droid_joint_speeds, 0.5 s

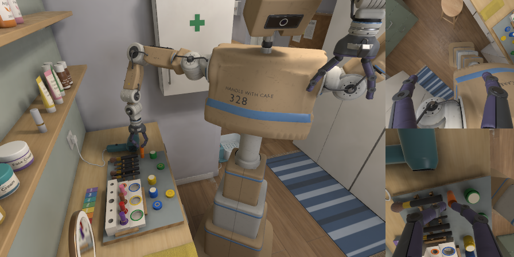R joints 49 102 -112 103 -27 -4 -27, 78 -590 895, 0 0 -100, -41 91 0, 9, tips 0 -15 146, 0 10 146. L joints -2 147 71 125 -74 77 -91, 169 225 1387, 0 0 -100, 0 -100 0, 126, tips 0 75 146, 0 -74 147. Torso joints 651. Base. Camera 844 52 1620, -78 -32 -54, -38 93 -1

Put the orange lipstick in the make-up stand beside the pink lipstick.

[0.12, 0.03, -0.06, 0.01, -0.06, 0.00, -0.02, 0.75, 0.000, -0.004, 0.000, 0.000, 0.007, 0.000, 0.00, -0.01, 0.00, 0.01, 0.01, 0.00, 0.01, 0.00, 0.000, 0.000, 0.000, 0.000, 0.000, 0.000, 0.002, 0.000, 0.000, 0.000]
